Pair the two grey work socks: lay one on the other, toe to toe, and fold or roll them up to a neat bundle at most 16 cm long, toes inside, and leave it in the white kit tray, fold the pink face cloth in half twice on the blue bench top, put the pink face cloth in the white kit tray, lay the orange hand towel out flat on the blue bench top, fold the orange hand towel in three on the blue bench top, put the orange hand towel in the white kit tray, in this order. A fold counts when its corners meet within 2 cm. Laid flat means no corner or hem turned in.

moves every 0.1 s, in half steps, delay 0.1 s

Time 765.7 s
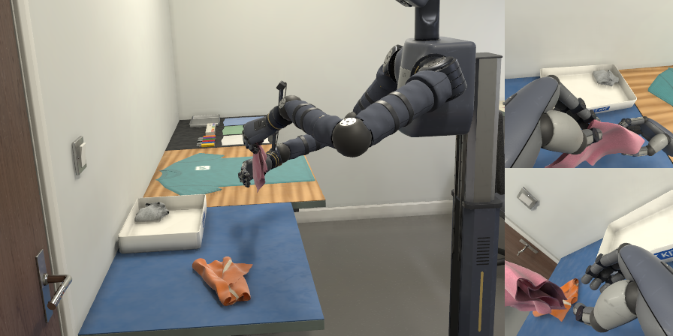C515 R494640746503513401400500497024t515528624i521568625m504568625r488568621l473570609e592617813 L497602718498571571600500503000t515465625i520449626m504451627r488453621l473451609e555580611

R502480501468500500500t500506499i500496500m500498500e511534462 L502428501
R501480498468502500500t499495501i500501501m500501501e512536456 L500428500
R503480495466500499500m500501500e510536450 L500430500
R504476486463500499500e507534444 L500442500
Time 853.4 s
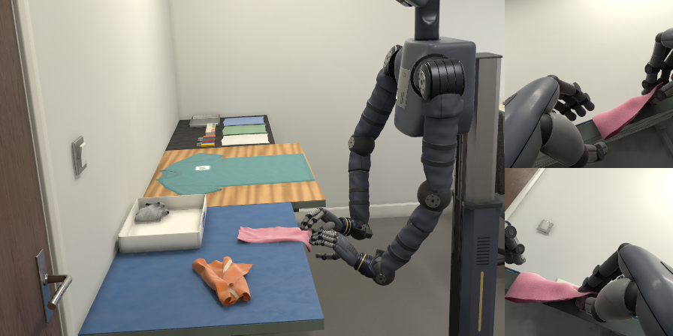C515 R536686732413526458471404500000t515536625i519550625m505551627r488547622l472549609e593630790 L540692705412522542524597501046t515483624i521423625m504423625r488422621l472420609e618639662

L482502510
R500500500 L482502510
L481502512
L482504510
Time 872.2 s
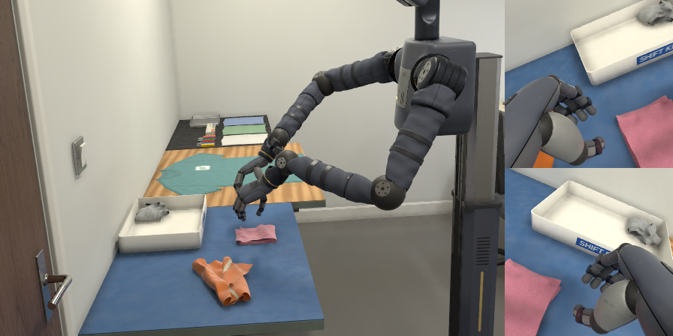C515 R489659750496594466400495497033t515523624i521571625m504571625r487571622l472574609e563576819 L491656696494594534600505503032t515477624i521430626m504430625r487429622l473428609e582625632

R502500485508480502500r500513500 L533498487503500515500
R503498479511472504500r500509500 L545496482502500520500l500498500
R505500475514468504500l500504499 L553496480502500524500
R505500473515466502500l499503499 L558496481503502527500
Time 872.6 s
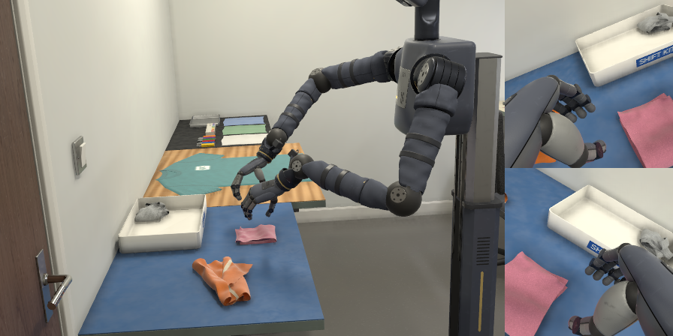C515 R490660746500596473403494477062t515509624i521585625m504586625r487585622l473586610e559571815 L500655692480591535598520502040t515481624i521425626m504426625r487425622l473423609e595629626

R505502473515466502500e459450455 L559498482503502527500
R503504474512466503500 L559500482503502527500
R505506473511464504500 L560504484502502529500
R503506471511464504500 L562510485503502530500
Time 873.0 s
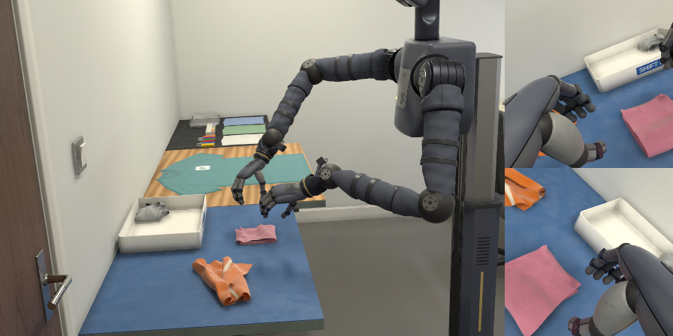C515 R491661741504599484413495451063t515508624i521585625m504586625r487586622l472588609e550562805 L512655688462585537591540501040t515481624i521425626m504426625r487425622l473423609e616632621

R504510470511464504500 L564516489505502531500
R502512469509464505500 L566522490505502531500
R504514470508464507500e479494448 L567526493504502533500
R504516470506466506500e490512466 L567528493504504533500e574498552
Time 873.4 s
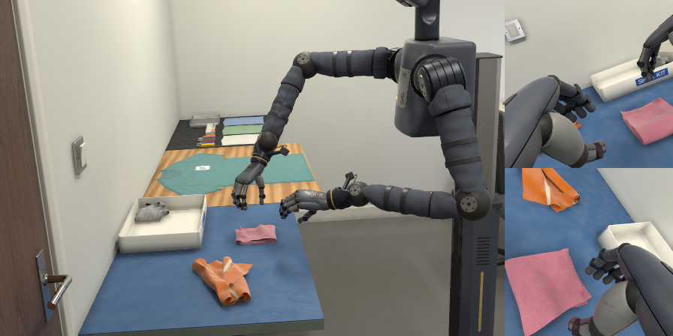C515 R492663734503600492430496429063t515508624i521585625m504586625r487586622l472588609e544556791 L526658686444572541579561501040t515481624i521425626m504426625r487425622l473423609e642633629

R506520471507466504500e492520470 L566530494505504531500e603488605
R502518469506464506500 L579536495504508537500e606480636
R505518473506466506500 L578538490504504537500e572478614
R506520478504470505500 L563542495506504534500e524490565
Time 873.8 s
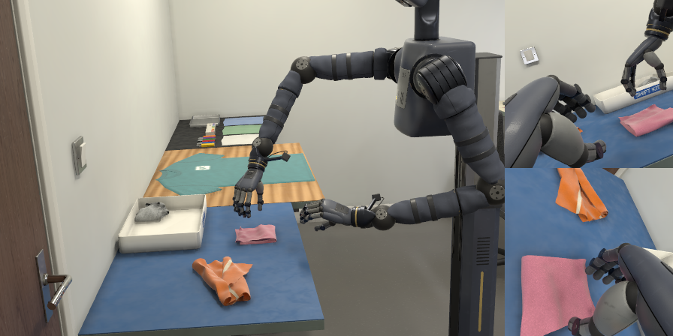C515 R493667728500600497451498413063t515508624i521585625m504586625r487586622l472588609e542560784 L540664685430555545562578500040t515481624i521425626m504426625r487425622l473423609e660630651

R503524479502476504500 L553550496504506533500e498502524
R502526485502482501500e502532489 L540556495504506533500e475512495
R502526492500488500500e503534495 L533554496504504528500e461520479
R501524498500492500500e504532498 L527548497503504523500e458518477
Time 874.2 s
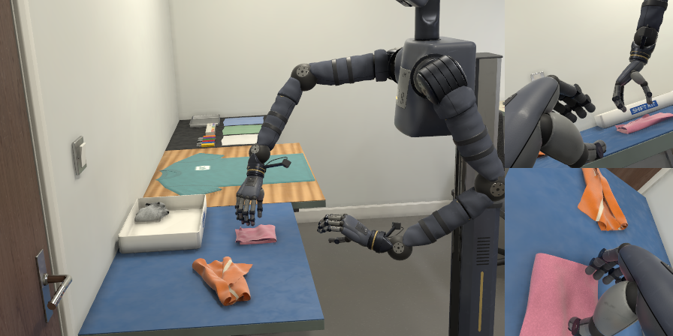C515 R493673725500600498465498406063t515508624i521585625m504586625r487586622l472588609e542567780 L550674685421536550542591501040t515481624i521425626m504426625r487425622l473423609e657631652

R502524497500494500500 L519536499502504517500e461516479
R501526498500496500500 L510520499501502510500e475510483
R501526498 Le488504488
R501526498e507530500
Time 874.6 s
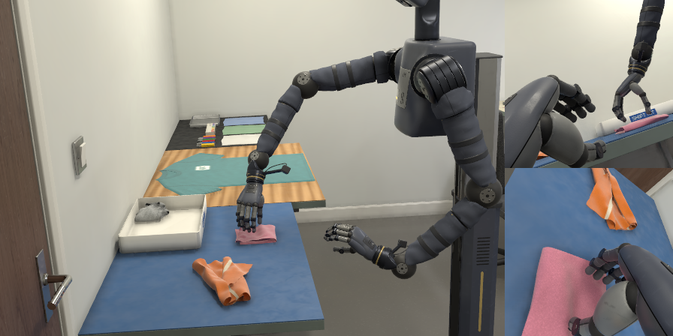C515 R493679724500600498468498405063t515508624i521585625m504586625r487586622l472588609e543573779 L552679685419529551534594501040t515481624i521425626m504426625r487425622l473423609e651634649

R500522500e506528501 L500500500
R501512503
hold
hold
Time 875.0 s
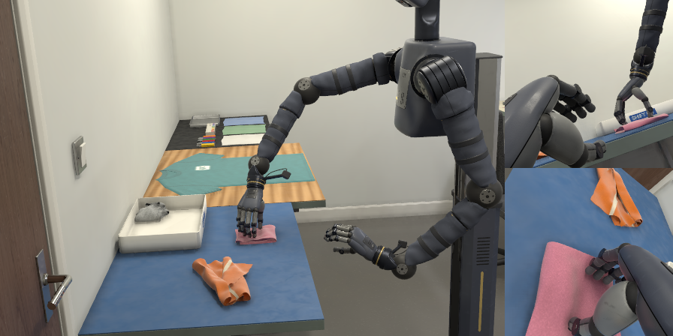C515 R494682724500600498468498405063t515508624i521585625m504586625r487586622l472588609e544577779 L552679685419529552534594501040t515481624i521425626m504426625r487425622l473423609e651634648

hold
L500500500499500502500
R500500500
R500502500
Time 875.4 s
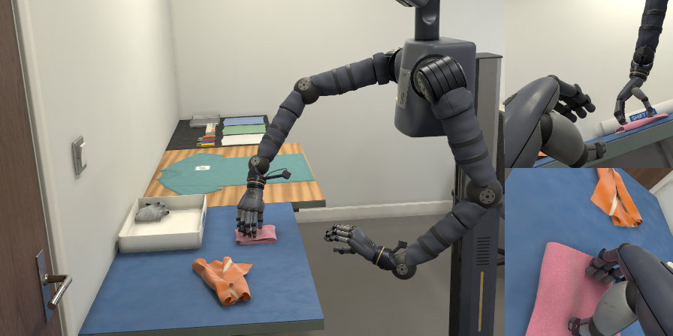C515 R494682724500600498468498405063t515508624i521585625m504586625r487586622l472588609e544577779 L552679685419529551534594501040t515481624i521425626m504426625r487425622l473423609e651634648

R500506500
R500506500
R500506500
R500506500
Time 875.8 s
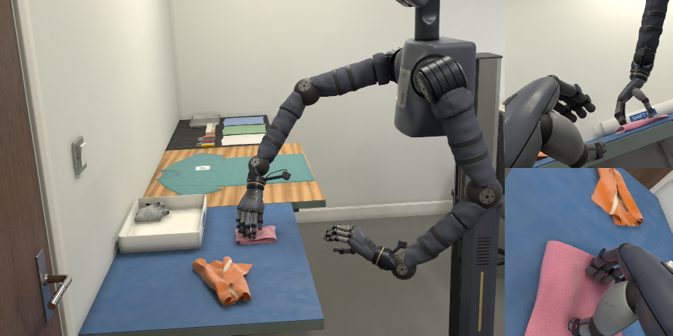C515 R493683724500600498468498405063t515508624i521585625m504586625r487586622l472588609e544578779 L552679685419529551534594501040t515481624i521425626m504426625r487425622l473423609e651634648

R501506498
hold
hold
Rt500502500
R502506501500506500500t500502501
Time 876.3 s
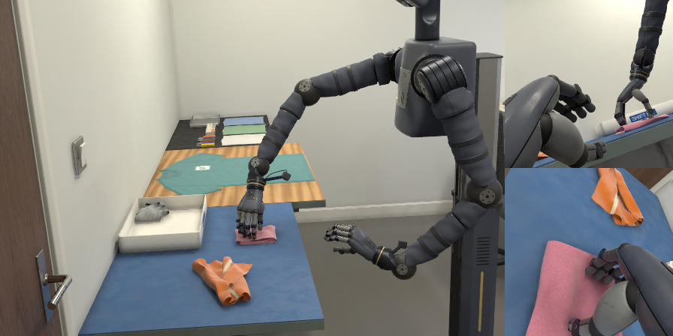C515 R493683724500600499468499405063t515507624i521585625m504586625r487586622l472588609e544578778 L552679685419529551534594501040t515481624i521425626m504426625r487425622l473423609e651634648

R504506500500518500500
R505506499497526501500m499500500
R505506499497530501500t502502500
R508506498498530499500
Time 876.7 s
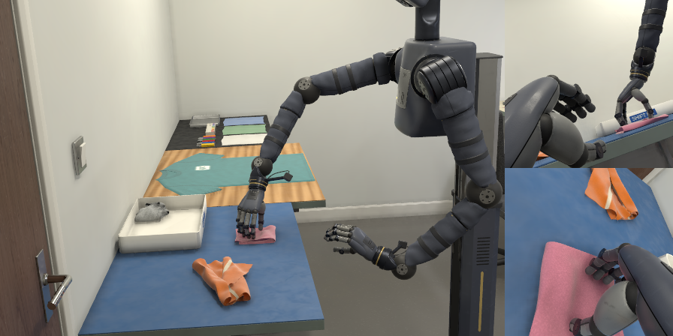C515 R494683724499600499455498411063t512507625i521585625m504586625r487586622l472588609e544576780 L552679685419528551534594501040t515481624i521425626m504426625r487425622l473423609e651634648

R508506498498530499500t503503500i500497500m500499500r500493500l500493500
R506506497498530499500t503507500i500494500m500497500 L500500500
R506506497500530500500t503507500i500494500r500493500l500494500
R506506497500530500500t503505500m500497500r500496500l500497500
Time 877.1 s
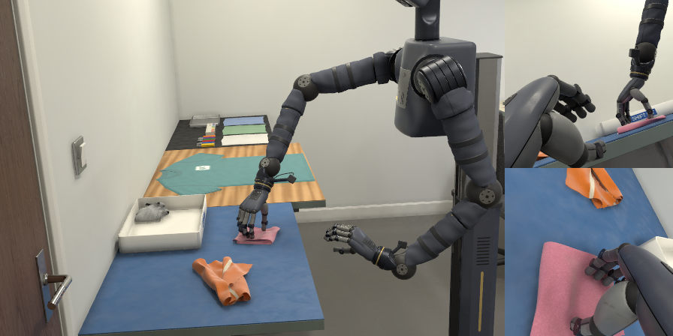C515 R495683724499600499436499423057t513510624i521581625m504584625r487580622l472582609e543574781 L552679685419529551534594501040t515481624i521425626m504426625r487425622l473423609e651634648

R506506497497530501500i500497500m500497500r500496500l500496500
R506506497497530501500m500497500r500496500l500496500
R508506498498530499500t502501500m500497500l500497500
R507506495500530500500r500497500l500497500
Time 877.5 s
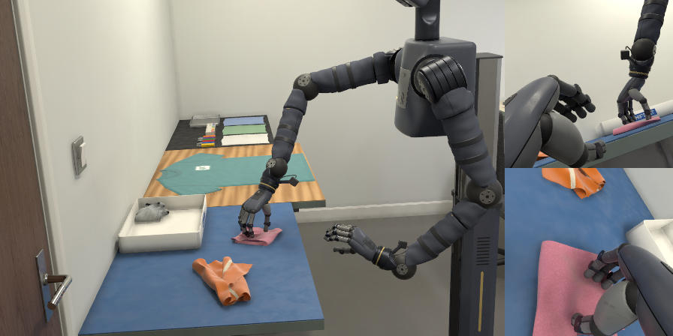C515 R496683723499600499420498439050t513514624i521578625m504581625r487575622l472577609e544574781 L553679685419529551534594501040t515481624i521425626m504426625r487425622l473423609e651634648

R506504497500530500500i500499500m500498500
R506504497500530500500r500498500
R506506497497530501500m500498500l500499500
R506506497497530501500i500499500r500499500l500499500
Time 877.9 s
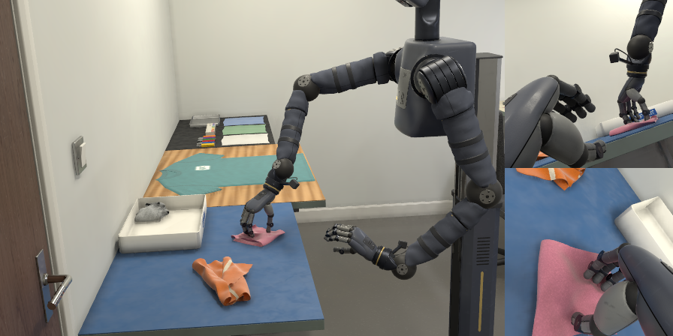C515 R496683723499600500409499458049t514515624i521577625m504579625r487573622l472575609e544576781 L552679685419529551534594501040t515481624i521425626m504426625r487425622l473423609e651634648

R508506498500530500500r500499500
R506506497500530500500t502500501l500499500
R505506496500530500500m500499500r500499500
R506508497500530500500i500499500
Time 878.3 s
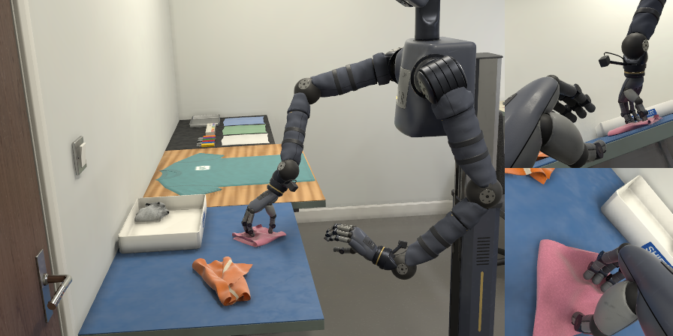C515 R497683722498600499402498480047t513515624i521576625m504578625r487572622l472574609e544578780 L553679685419529551534594501040t515481624i521425626m504426625r487425622l473423609e651634648

R507508495500530500500l500499500
R509508496500530500500t502500500m500499500r500499500
R506508497500530500500t502500500i500499500l500499500
R506506497500530500500t502500500
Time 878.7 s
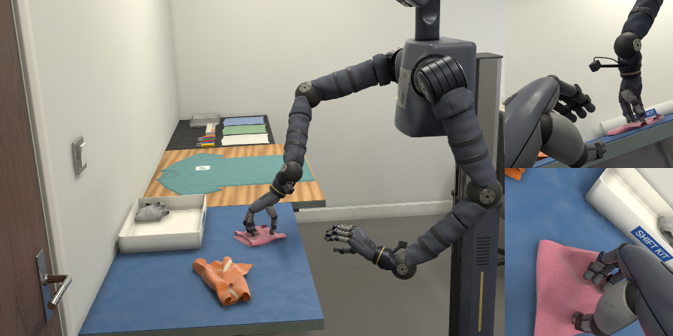C515 R498683722499600500400499502045t513516624i521575625m504577625r487571622l472573609e545581777 L553679685419529551534594501040t515481624i521425626m504426625r487425622l473423609e651634648

R506506497499532502500m500499500r500499500l500499500
R506508497499532502500
R506508497500530500500t502500500i500499500
R505508496500522500500
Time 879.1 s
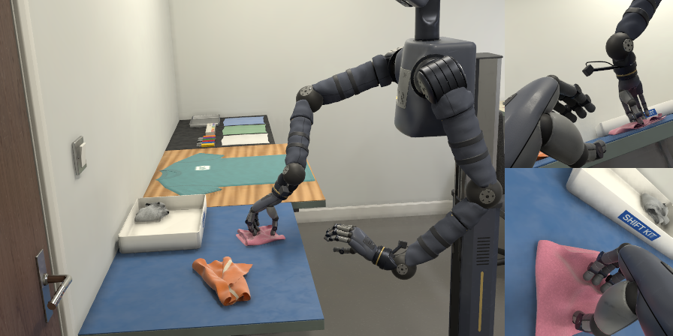C515 R499683721498600500403499525044t513517624i521575625m504576625r487570622l472572609e546585774 L553679685419529551534594501040t515481624i521425626m504426625r487425622l473423609e651634648

R503506499500512500500m500499500l500499500
R503506499r500499500
Rt502500501
hold
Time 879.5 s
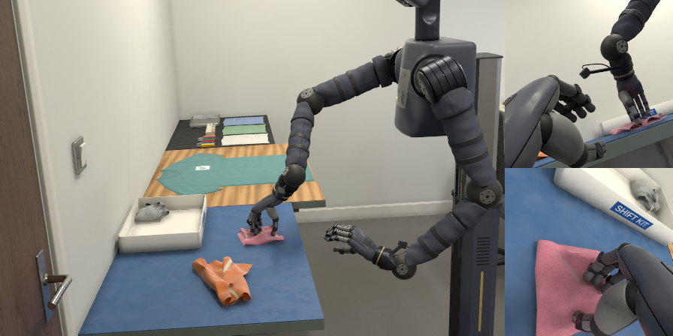C515 R500683721499600500405499532042t513517624i521574625m504575625r487569622l472571609e546586773 L553679685419529551534594501040t515481624i521425626m504426625r487425622l473423609e651634648

R500500500
R500490500502500501500i500499500m500499500e502502508
R500480500r500499500l501499500e504506516
R503470502502498501500t501501500e505504526
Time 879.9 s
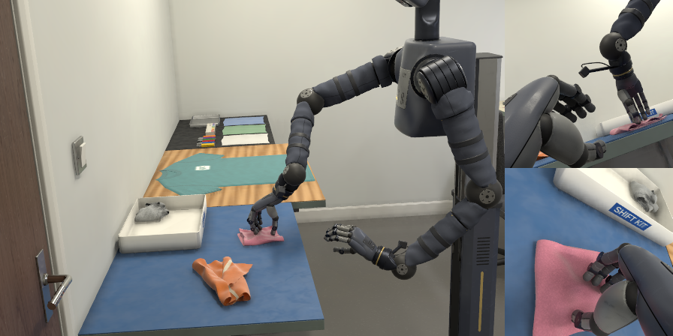C515 R500680721498600500405498532042t515517625i521573625m504575625r487569622l472571609e546586775 L552679685419529551534594501040t515481624i521425626m504426625r487425622l473423609e651634648

R510464503501496498500t500495500i500508500m500507500r500510500l500513500e506502534
R517464507500490496500t500491500i500512500m500511500r500517500l500515500e501486538
R526466511500482493500
R534466513498476492500r500509500
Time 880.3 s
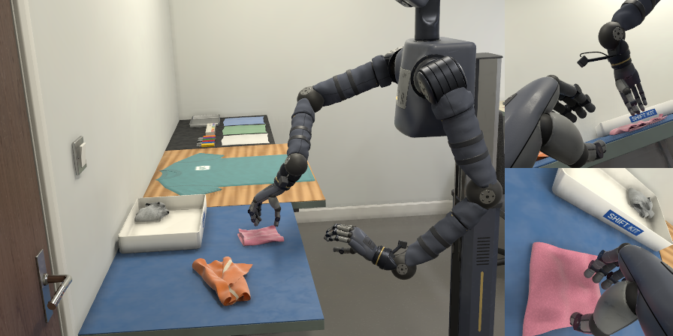C515 R503673722501600501403501524058t515510625i521583625m504584625r487583622l472585609e547583783 L552679685419529551534594501040t515481624i521425626m504426625r487425622l473423609e651634648

R538466515497474489500l500502500
R531470514499478490500
R524478510498484492500l500502500
R514488504499490495500
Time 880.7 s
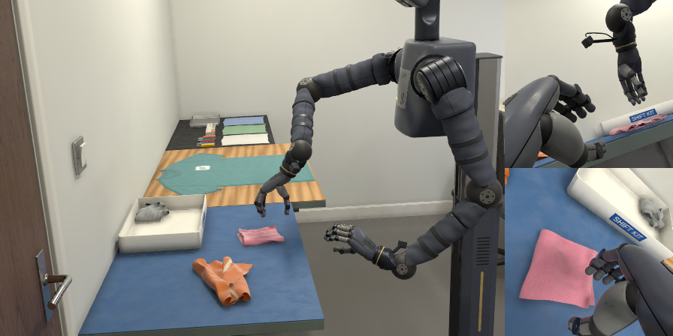C515 R511666725508600500401508508062t515508625i521585625m504585625r487586622l472587609e547577793 L552679685419529551534594501040t515481624i521425626m504426625r487425622l473423609e651634648

R504496500
R500500500500500500500
hold
R500502500500500500500
R499508502501494498500
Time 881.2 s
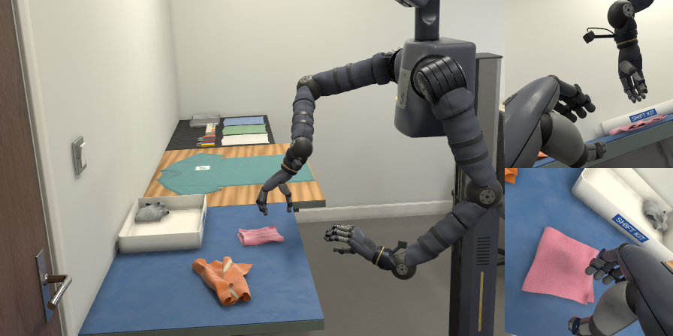C515 R511666725508600500401508506062t515508625i521585625m504585625r487586622l472588609e548577793 L552679685419529551534594501040t515481624i521425626m504426625r487425622l473423609e651634648

R499518502499486497500
R498530503499478495500e501498503
R497536505499474495500
R498532503500478496500
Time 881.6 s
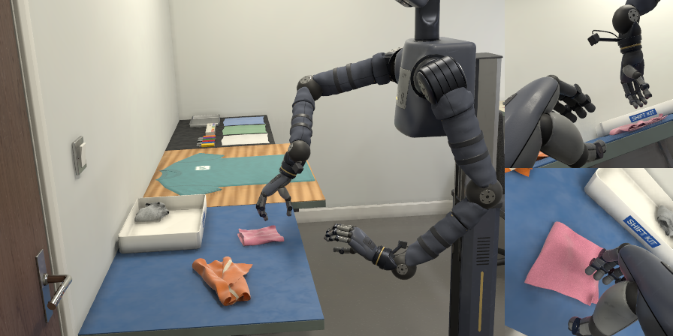C515 R511672726512599501401512491062t515508625i521585625m504585625r487586622l472588609e548577794 L552679685419529551534594501040t515481624i521425626m504426625r487425622l473423609e651634648

R501528503500484496500
R500524500499490497500
R500522500500494500500
R500520500
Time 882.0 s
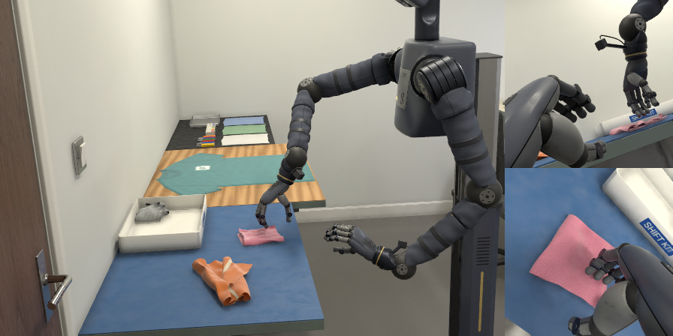C515 R511677726514599503403514482062t515508625i521585625m504585625r487586622l472588609e548580793 L552679685419529551534594501040t515481624i521425626m504426625r487425622l473423609e651634648

R500518500
R500512500
hold
R500500500
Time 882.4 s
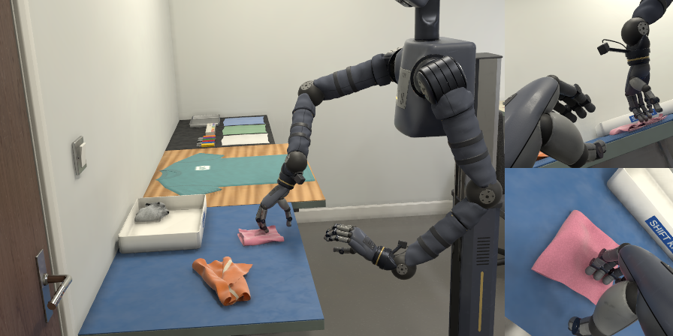C515 R511680726513599503403514482062t515508625i521585625m504585625r487586622l472588609e549582792 L552679685419529551534594501040t515481624i521425626m504426625r487425622l473423609e651634648

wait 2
R500502500
R500504500
R500504500
R500504500
R500506500
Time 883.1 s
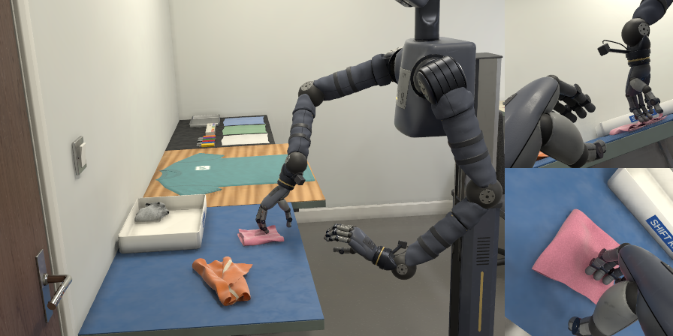C515 R511681726513599503403514482062t515508625i521585625m504585625r487586622l472588609e549582792 L552679685419529551534594501040t515481624i521425626m504426625r487425622l473423609e651634648

R500506500
hold
hold
R507502500500502500500
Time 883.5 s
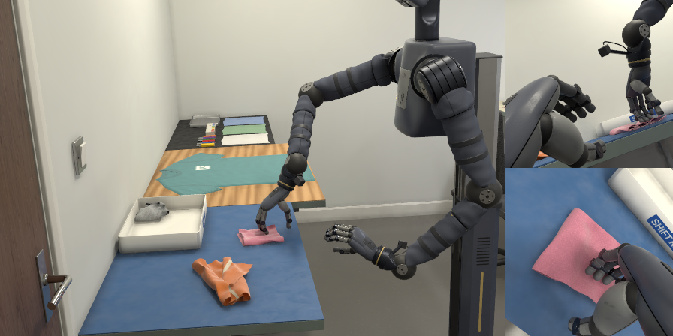C515 R511682726513599503403513482062t515508625i521585625m504585625r487586622l472588609e549583792 L552679685419529551534594501040t515481624i521425626m504426625r487425622l473423609e651634648

R517504498500504500500i501501501
R527504497498506499500
R532504498499506497500
R532504498501506498500
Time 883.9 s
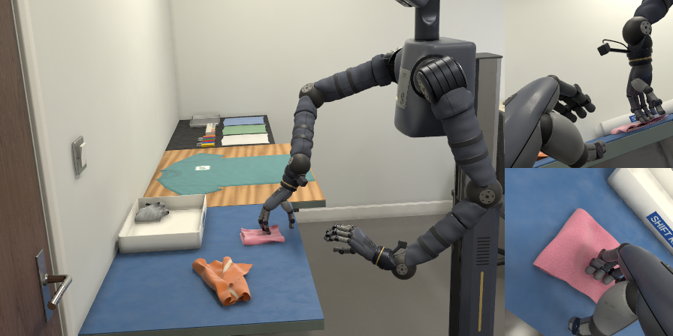C515 R515682726513599502402513485063t515508625i521586626m504586625r487586622l472588609e550584793 L552679685419529551534594501040t515481624i521425626m504426625r487425622l473423609e651634648

R532506498501506498500
R532506498499506497500m500499501
R533506499499506497500
R533506499501506498500i500499500
